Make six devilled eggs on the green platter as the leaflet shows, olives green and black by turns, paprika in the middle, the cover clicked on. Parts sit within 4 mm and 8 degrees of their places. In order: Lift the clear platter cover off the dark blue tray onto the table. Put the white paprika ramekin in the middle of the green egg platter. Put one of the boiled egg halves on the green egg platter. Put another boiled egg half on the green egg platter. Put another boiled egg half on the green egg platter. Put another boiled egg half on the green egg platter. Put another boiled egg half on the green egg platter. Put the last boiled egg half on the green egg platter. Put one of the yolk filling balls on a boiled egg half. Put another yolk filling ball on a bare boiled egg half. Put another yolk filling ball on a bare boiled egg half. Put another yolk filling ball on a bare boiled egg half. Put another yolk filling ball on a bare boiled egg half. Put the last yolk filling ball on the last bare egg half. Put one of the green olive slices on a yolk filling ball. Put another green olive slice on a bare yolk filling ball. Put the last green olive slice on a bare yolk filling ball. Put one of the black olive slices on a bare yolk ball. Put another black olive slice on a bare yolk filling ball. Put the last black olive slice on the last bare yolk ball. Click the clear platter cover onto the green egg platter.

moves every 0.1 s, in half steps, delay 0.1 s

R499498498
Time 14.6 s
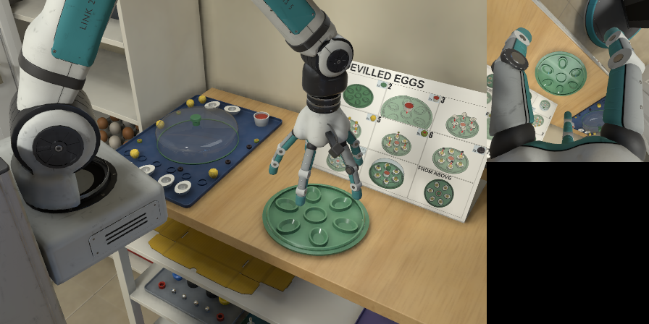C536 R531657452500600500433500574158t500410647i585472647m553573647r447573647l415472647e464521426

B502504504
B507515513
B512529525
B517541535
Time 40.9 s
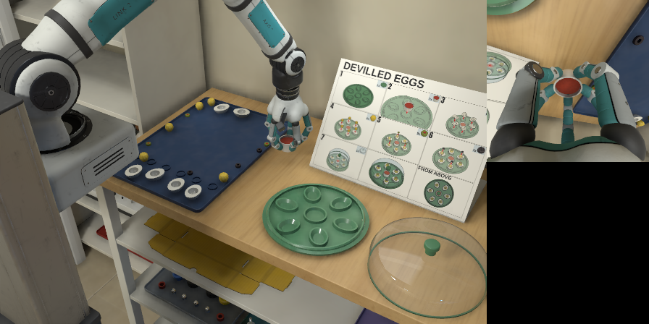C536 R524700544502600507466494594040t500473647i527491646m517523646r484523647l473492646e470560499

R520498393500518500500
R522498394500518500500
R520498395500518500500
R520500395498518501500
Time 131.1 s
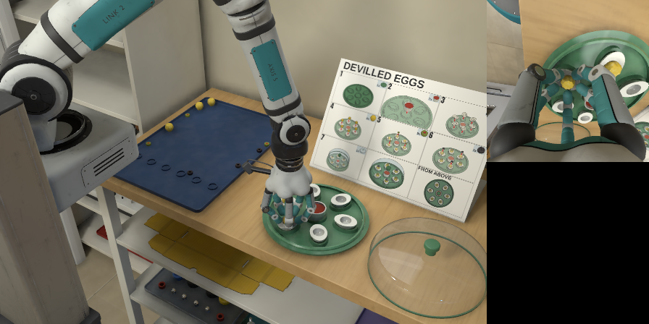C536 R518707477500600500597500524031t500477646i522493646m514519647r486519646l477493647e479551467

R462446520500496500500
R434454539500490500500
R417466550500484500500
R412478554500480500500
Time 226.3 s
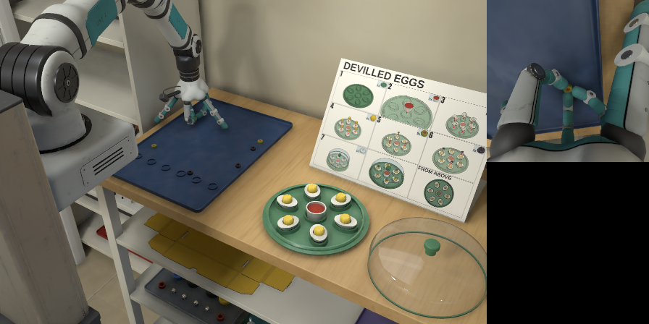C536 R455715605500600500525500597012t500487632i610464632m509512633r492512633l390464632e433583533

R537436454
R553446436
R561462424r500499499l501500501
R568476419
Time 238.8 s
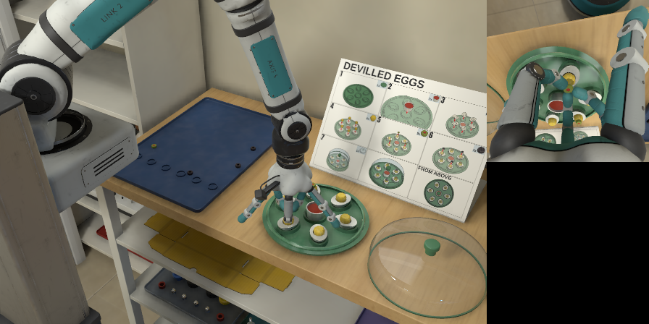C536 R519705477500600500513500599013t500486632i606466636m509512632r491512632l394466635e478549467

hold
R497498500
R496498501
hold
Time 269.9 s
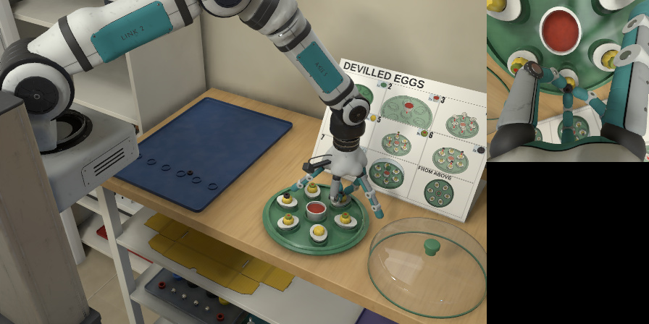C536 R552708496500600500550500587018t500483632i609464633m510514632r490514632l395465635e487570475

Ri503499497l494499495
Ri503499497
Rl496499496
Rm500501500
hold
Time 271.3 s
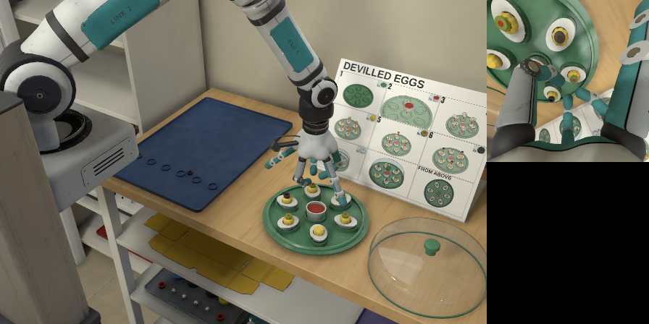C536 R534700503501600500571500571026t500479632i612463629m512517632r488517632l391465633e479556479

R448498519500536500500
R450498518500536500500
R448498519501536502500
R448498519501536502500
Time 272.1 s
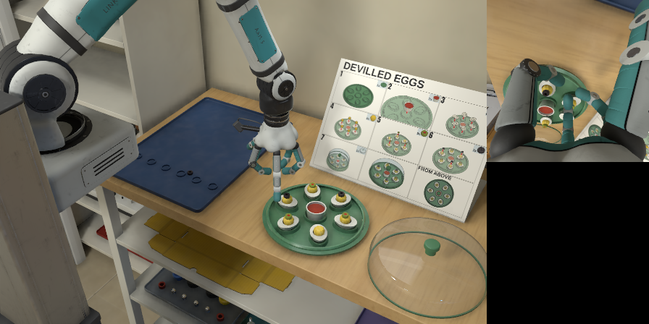C536 R512700512501600500598499522026t500479632i612463629m512517632r488517632l391465633e470549486

R449498516501536502500
R450498518501536502500
R450498518500536500500
R450500518500536500500
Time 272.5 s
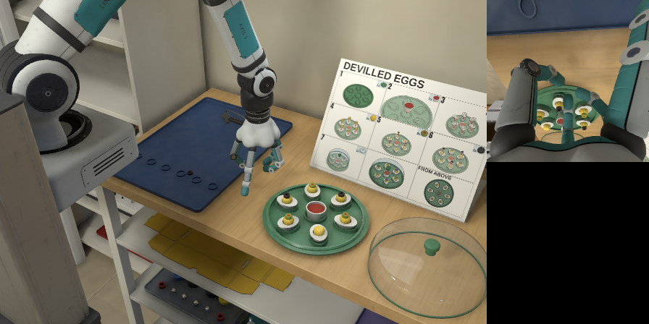C536 R502700517500600500600500494026t500479632i612463629m512517632r488517632l391465633e465546490

R448500519501536502500
R450498518501536502500
R450498518500536500500
R450498518500536500500
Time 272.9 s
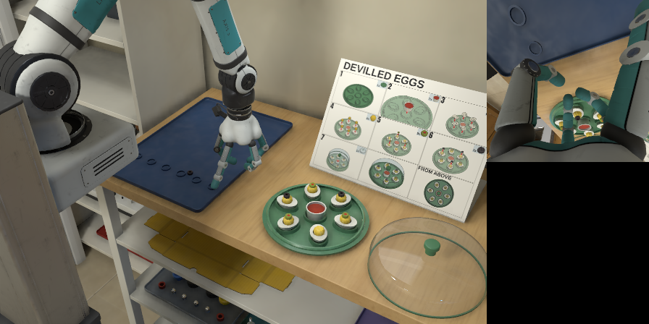C536 R491700521500600500594500467026t500479632i612463629m512517632r488517632l391465633e460544494

R450498518500536500500
R450498518500536500500
R450500518501536502500
R450500518501538502500
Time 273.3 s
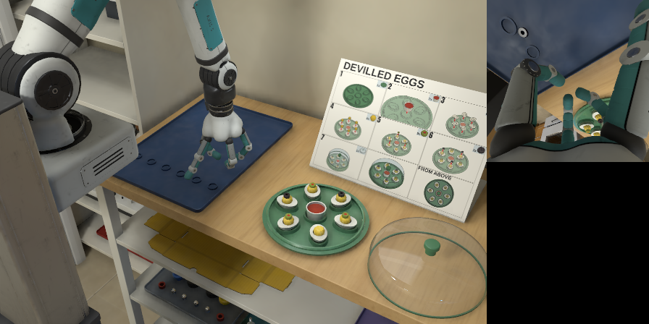C536 R480700526500600500582499442026t500479632i612463629m512517632r488517632l391465633e455543498

R450500518500538500500
R446502519500536500500
R434508523501534502500
R428512526503532500500
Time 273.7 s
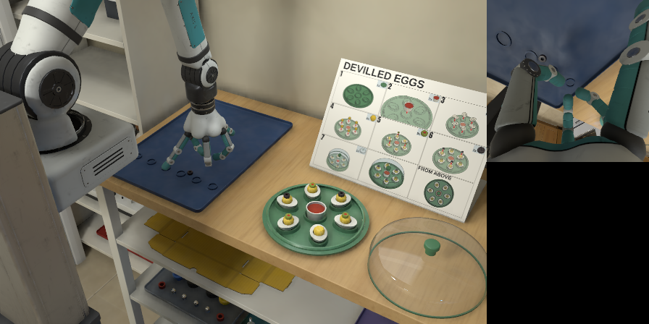C536 R468701530500600500562500422026t500479632i612463629m512517632r488517632l391465633e449542503

R438520522502522499500
R457524514500512500500
R479516507
R494504499
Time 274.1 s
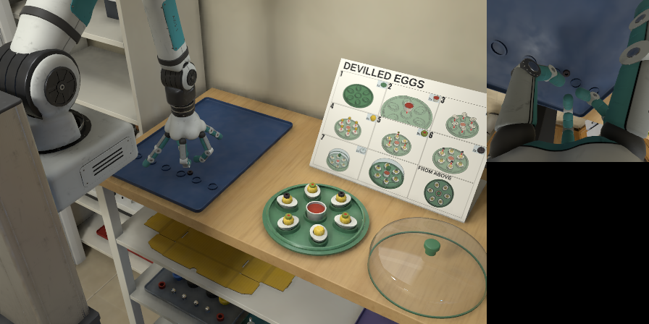C536 R456705535501600500550499414026t500479632i612463630m512517632r488517632l391465633e442544510

hold
hold
hold
hold
R502498496
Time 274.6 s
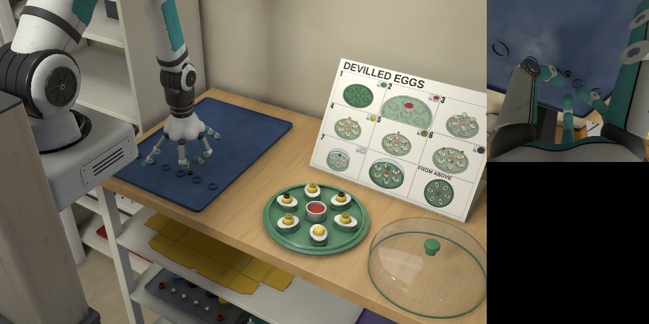C536 R456706535500600500550500414026t500479632i612463629m512517632r488517632l391465633e442545510

hold
hold
hold
R502526499
R502552499
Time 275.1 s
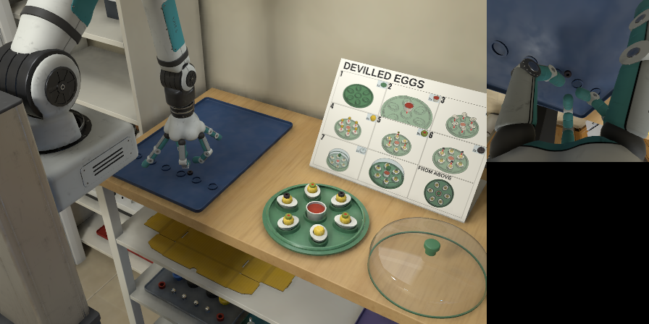C536 R456705535500600500550500414026t500479632i612463629m512517632r488517632l391465633e442545510

R500556497
R500542497
R500522497
hold
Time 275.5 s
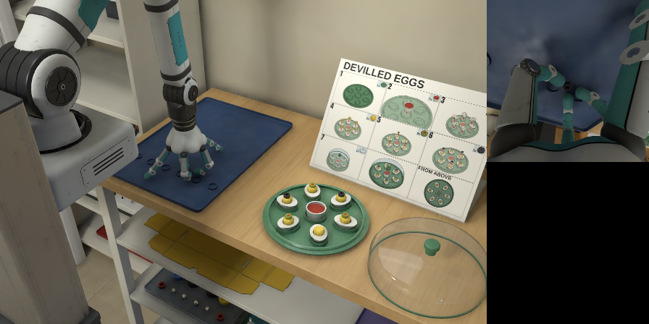C536 R456716535500600500550500414026t500479632i612463629m512517632r488517632l391465633e445554516

Rt500500501m500500501l498499498
Rt500501501m500499501r500499501l496499496
Rt500504501m498496501r502496501
Rt500505500m497496500
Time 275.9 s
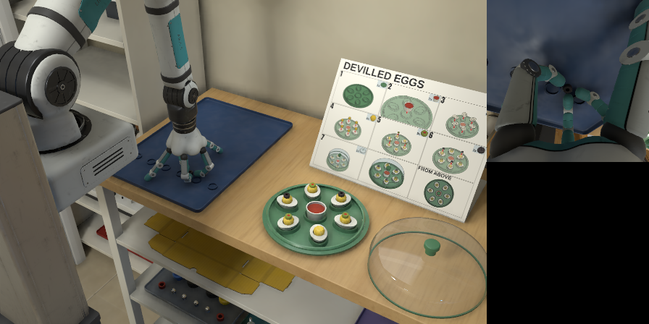C536 R456717535500600500550500414025t500479632i612463629m512517633r488517632l391465632e445555516

Rt500505500m497496500r503496500l497499497
Rt500505500m497496500r503496500
R502502499t500505500m497496500r503496500
Rt500505500m497496500r503496500
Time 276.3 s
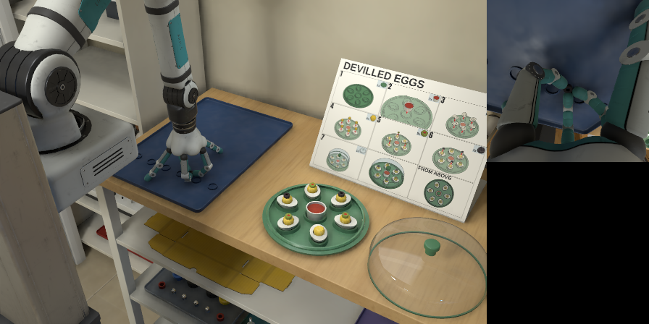C536 R456717535500600500550500414015t500485633i612463629m509513633r491513633l391465632e445555516

Rt500500499m500499499r500499499
Rt500501499i498501502m499499499r501499499l498499498
Ri496501504l499499499
Ri495502504l500499500
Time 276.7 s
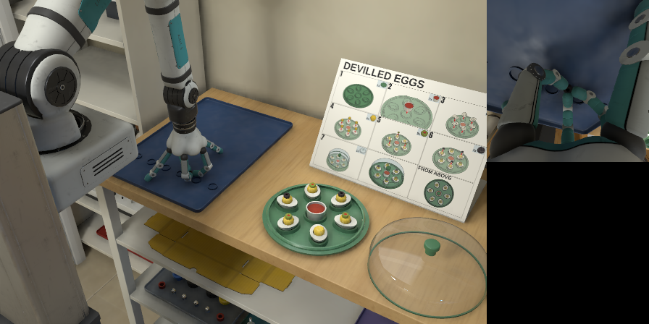C536 R456717535500600500550500414012t500487632i612463630m508512632r491512632l391465632e445555516

Ri497501503
hold
R499498498i497501502l501501501
R500484497i499500500
R503466495
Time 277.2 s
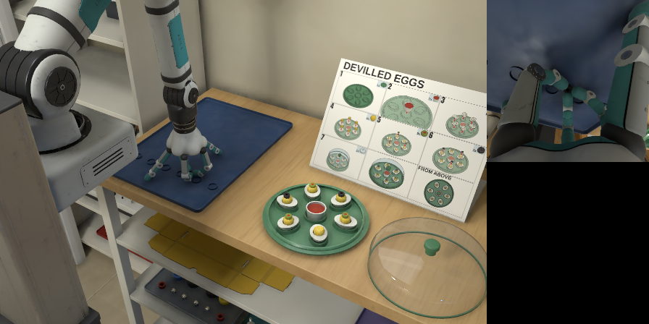C536 R456717535500600500550500414012t500487633i608465633m508512633r491512633l391464632e445555516

R522448479i499500501m500499499
R544440462
R562448446
R574462436
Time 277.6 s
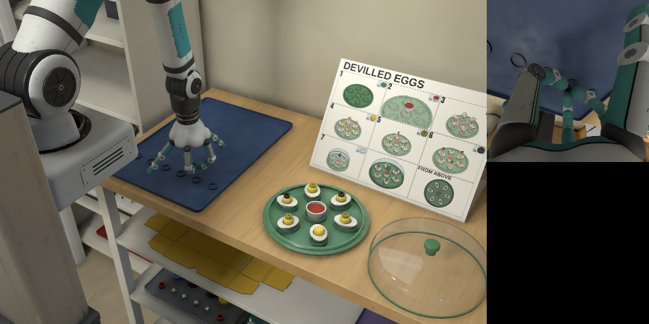C536 R459709532500600500550500414012t500487633i607465634m508512633r491512633l392465633e446546509

R579474432
R579482430
R579488430
R579490430
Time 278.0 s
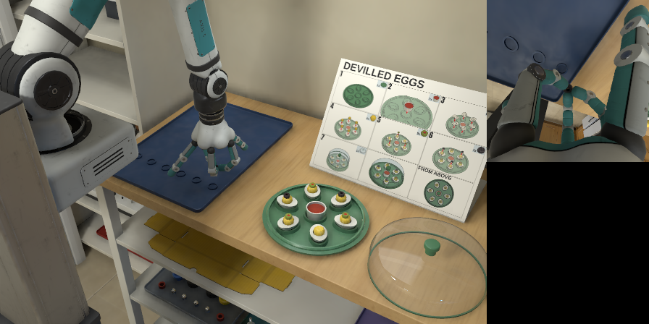C536 R477701517500600500550500414012t500487633i606465635m509512632r492512633l392465633e455541495

R579494430
R582496430
R581496431
R581498431
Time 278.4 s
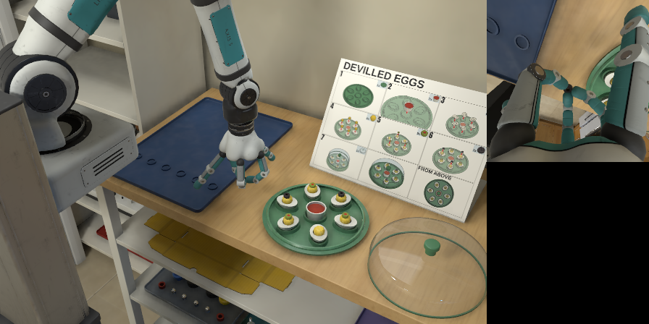C536 R495700502500600501550501414012t500487633i606465636m509512632r492512633l392465633e465541483

R579498430
R579498430
R578500431
R579502432
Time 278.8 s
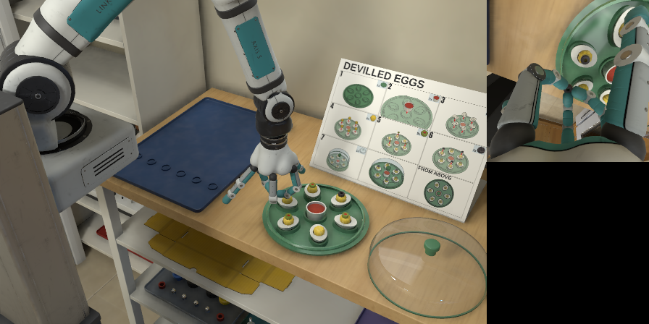C536 R511699488500600501550501414012t500487633i606465636m509511632r492512633l392465633e472544472

R579506432
R573510435
R556518449
R537522467
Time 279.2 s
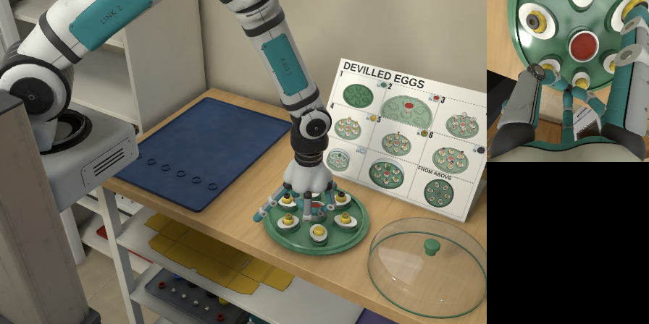C536 R530701472500600500550501414012t500487633i606465636m509511632r492512633l392465633e480550463

R516514484
R502504496
R497498500
hold
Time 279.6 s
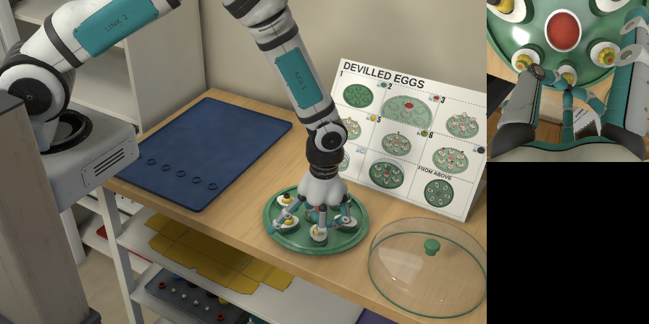C536 R535705467500600500550500414012t500487633i606465636m509512632r492512633l392465633e483555460

hold
hold
R497498500t500501499i501500499m499500500l501500500
R496498501
Rl501500501
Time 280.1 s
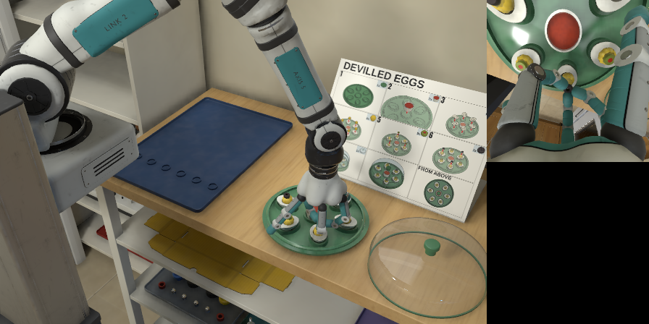C536 R535705467500600500550500414012t500487633i606465635m509512632r492512633l392465634e483555460

Ri499500500l502500501
hold
hold
R497510500
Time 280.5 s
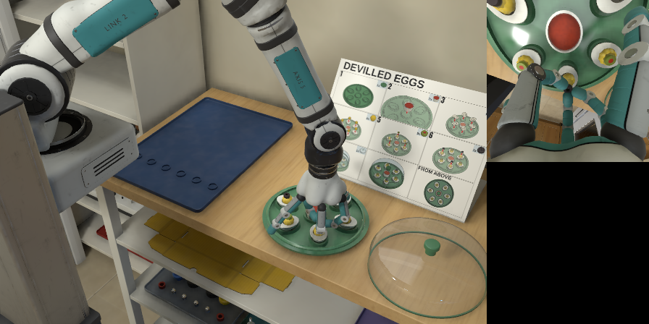C536 R535705467500600500550500414012t500487632i605466635m508512633r492512633l395465635e483554460

R497522500r501500499
R497518500
R499504498t500499500m500501500r499500500
Rm501501500r499501500
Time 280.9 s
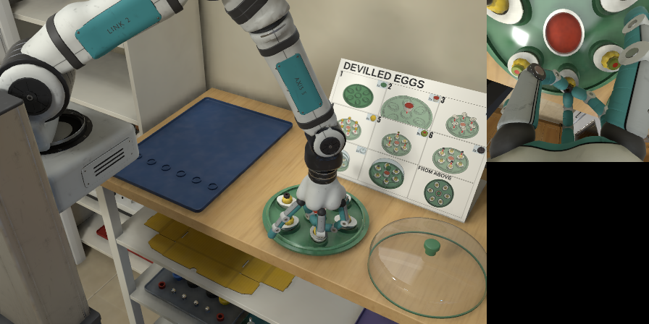C536 R535708468500600500550500414012t500487632i605466635m508512633r492512632l395465635e484557461

Rt500498500
Rm501502500r499502500
Rt500497500m502503500r498503500
Rt500494500i504499498m503504500r497504500l497499498
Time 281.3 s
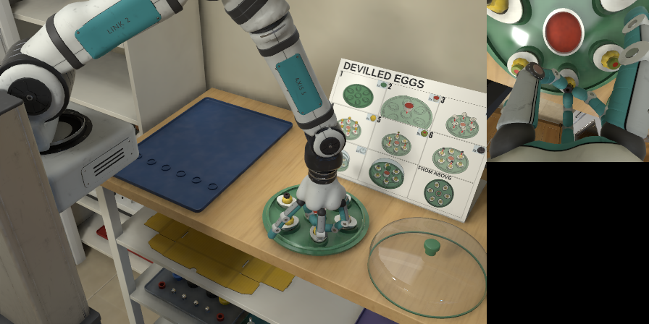C536 R535708467500600500550500414016t500485632i605466635m509513633r490513633l395465635e484557460

Ri505498496l495499496
Ri506498496m502502500l495499496
Ri503499497l495499496
hold
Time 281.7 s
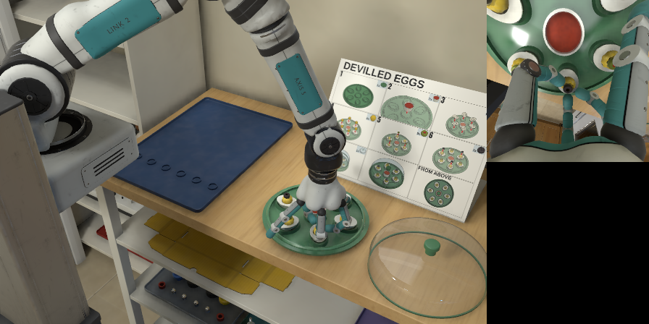C536 R535708467500600500550500414025t500479632i609464632m512517633r488517632l390464632e484557460

hold
R499472498i502500499
R502446496t500498500m501501500r499501500
R523426487t500495500m503504500r497504500
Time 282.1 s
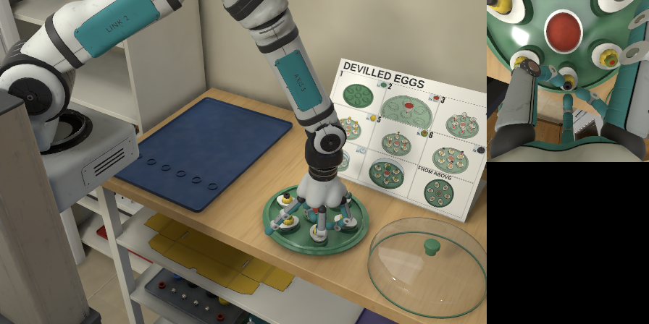C536 R535704467500600500550500414026t500479632i613463629m512517633r488517633l388464629e483556460

R548420476t500491500m505507500r495507500
R570430466t500492500i501499498m505507500r495507500
R584448460i502499498
R593464455
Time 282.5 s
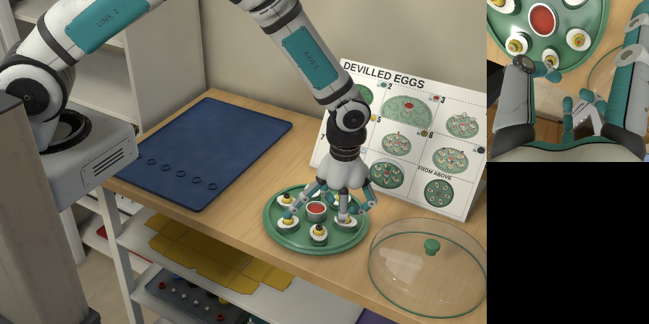C536 R547689461500600500550500414042t500470632i611464631m517523632r483523632l388464629e480549457

R597474454i503499497
R597484454i501500499
R597488454
R591494456i501500499
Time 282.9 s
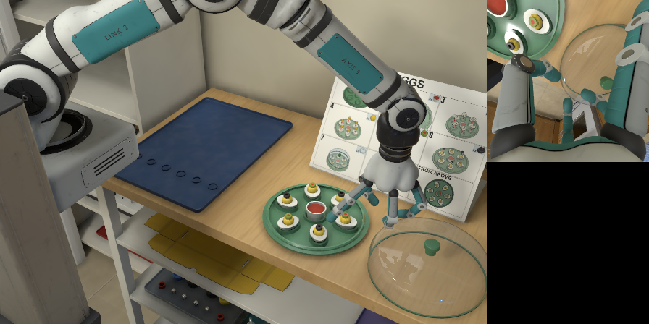C536 R569684451499600500550501414045t500469632i612464630m518525633r482525633l388464629e486559451

R587496457
R573502466
R555510473
R533508483
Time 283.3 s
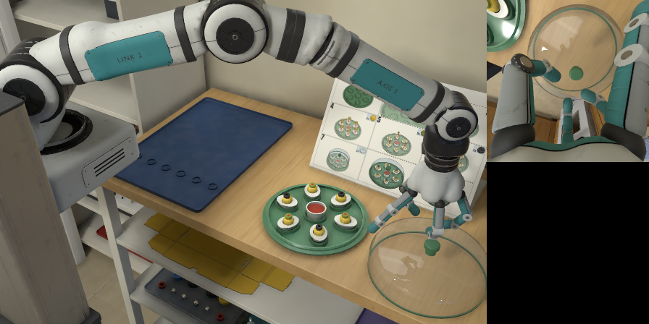C536 R585685444499600500550501414045t500469632i611464631m518525633r482525633l388464629e493578447

R511502494
hold
hold
R497516500
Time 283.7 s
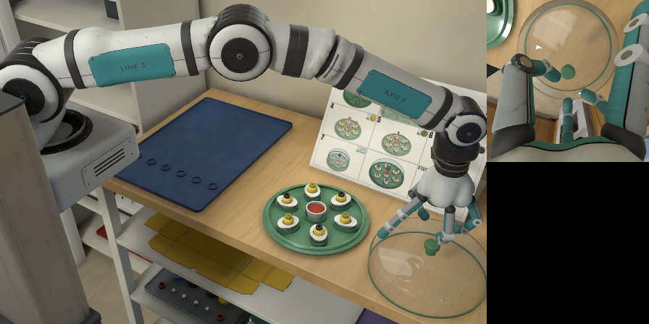C536 R589686441500600500550500414045t500469632i611464631m518525633r482525633l388464629e495585446

R497536500
R497552500
R500556500
R497548500
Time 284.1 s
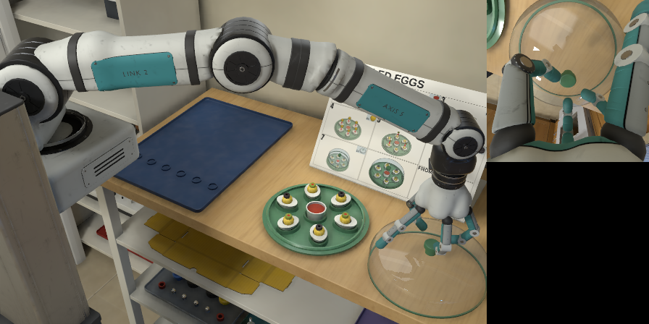C536 R589695441500600500550500414045t500469632i611464631m518525633r482525633l388464629e495590446

R497530500
R497512500
hold
hold
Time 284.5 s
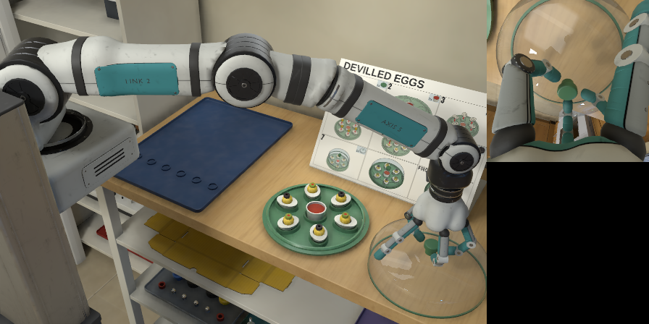C536 R590701441500600500550500414045t500469632i611464631m518525633r482525633l388464629e496597446

Rm499499500r501499500
Rt500503500m497496500r503496500
hold
Rm497496500r503496500
Rt500504500m497496500r503496500
Rt500505500m497496500r503496500
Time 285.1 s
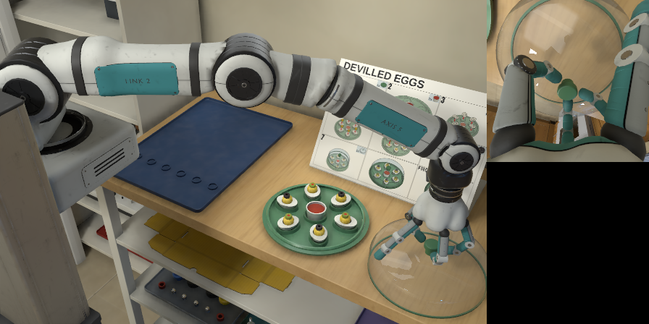C536 R590701441500600500550500414037t500472632i611464631m515521633r485521633l388464629e496597446

Rt500505500m497496500r503496500
Rt500504500m497496500r501498500
Rt500504500m500499500r500500499
Rt500501499i501499498m499499498r501498498
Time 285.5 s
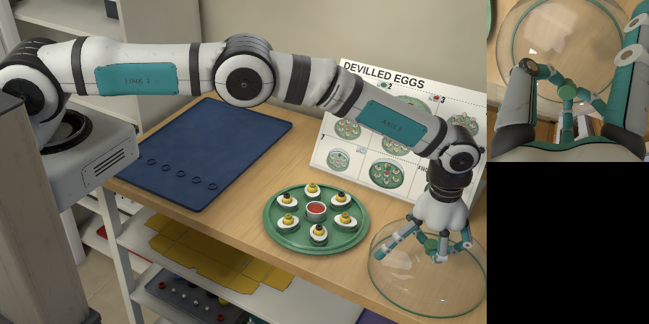C536 R590701441500600500550500414028t500477633i611464631m513518633r487518633l388464629e496597446

Rt500502497i499500501m498497497r503496497l504501504
Ri496501504l506502505
Rt500503498i495502505m497496498l506502505
Ri494502505l506502505
Ri495502504l506502505
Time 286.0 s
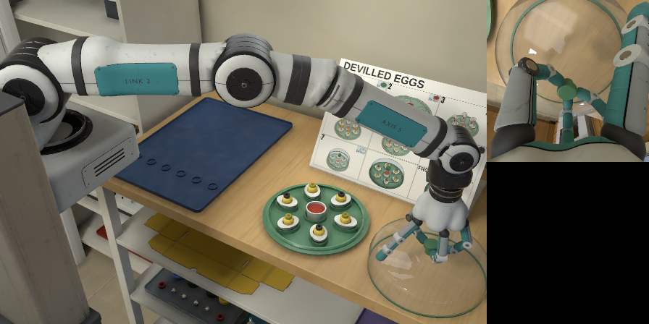C536 R590701441500600500550500414027t500477632i607465634m512517632r487517632l393465634e496597446

Ri496501503m498498498l506502505
Rl506502504
R496494498
R496478498i499501501l503501502
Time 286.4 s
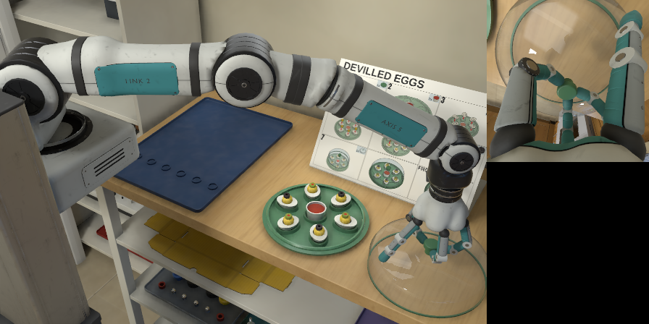C536 R590701441500600500550500414027t500477632i602467639m512517632r487517632l399467639e496597446

R494458502l504501503
R479438515
R459428531m497497498l502501501
R437436549t500504498i499500500l499500499
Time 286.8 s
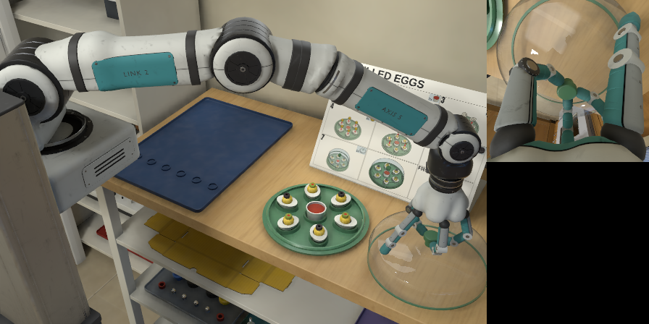C536 R588694443500600500550500414027t500477632i601467639m512517632r487517632l403469642e495587446

R420456560t500505497r503496498
R415472567i499500500m497496498l502500501
R415482567i496501502m497496497
R412488567i494502504r504496497
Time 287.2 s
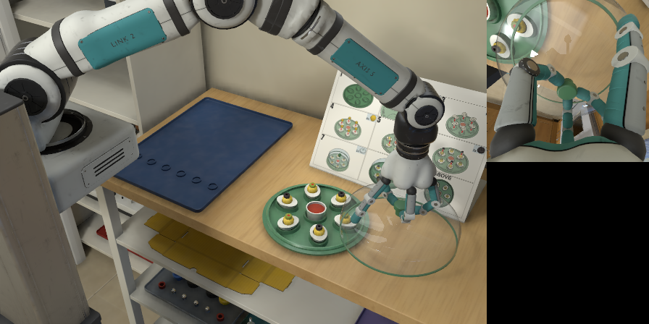C536 R573684455501600500550499414027t500478632i599468640m512517633r487517633l403469641e488563453

R411492568i494502504l502501501
R412494570
R414496568
R415502567i499500500l502501501
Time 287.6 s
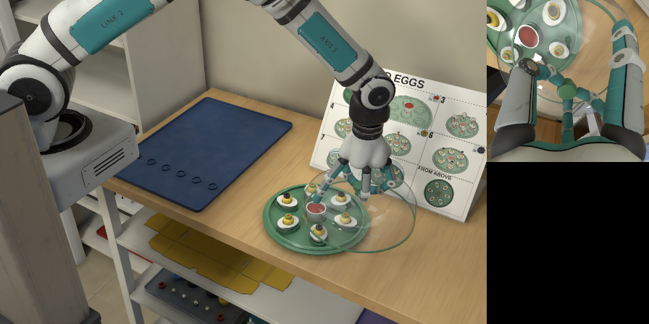C536 R556683469501600500550499414027t500477632i595469643m512517632r487517633l406469643e480550460

R417510563
R434518549
R457522533i498501501l503501501
R480514514i497501502
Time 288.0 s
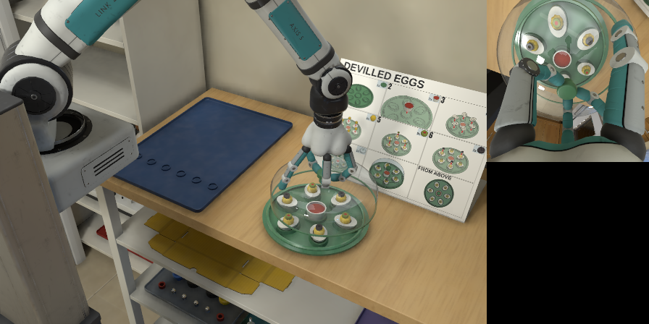C536 R538685484501600500550499414027t500477632i594469643m512516632r487517633l407470643e474544468

R494504502
R499498498l503501501
hold
R499500498i499500500
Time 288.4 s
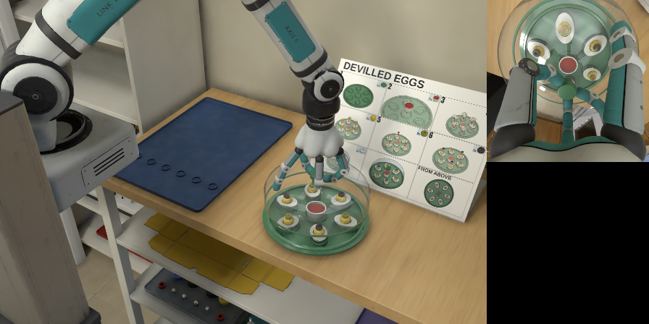C536 R535687486500600500550500414027t500477632i593470644m512516632r487517633l409471644e474545469

R499518498501500502500
R500538500504500502500
R499542498504500502500i498501501
R499532498
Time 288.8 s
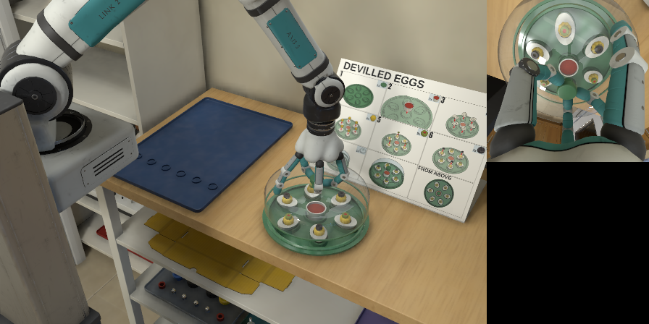C536 R535692487499600501550501414027t500477632i593470643m512516632r488517633l410471644e476548469

R499518498i497501501
R497510500
R497506500
R497506500i497501501r503496498
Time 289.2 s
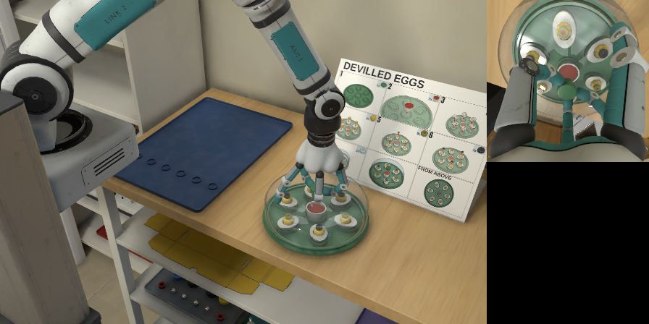C536 R536697486499600502550502414027t500477632i592470644m512516632r488517633l410471644e479552469

hold
hold
hold
R497508500
R497514500
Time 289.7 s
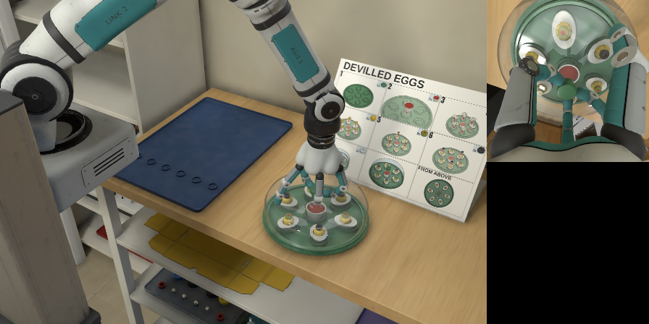C536 R536698486499600502550502414027t500477632i590471644m512516632r487517633l410471644e479552470

R496520498
R496526498
R497524500
hold
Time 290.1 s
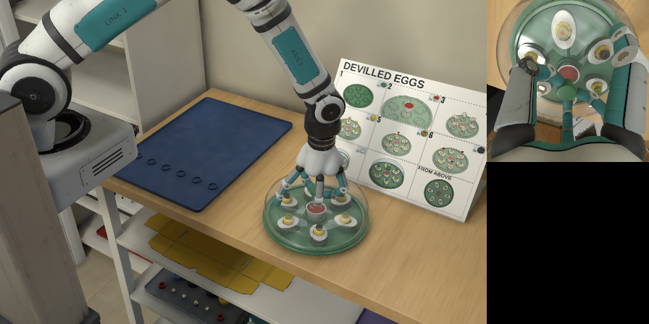C536 R536699486499600503551503414026t500477632i591470644m512516631r487517632l409470643e480553470

R496514501
R496504501
R496494501
R496486501
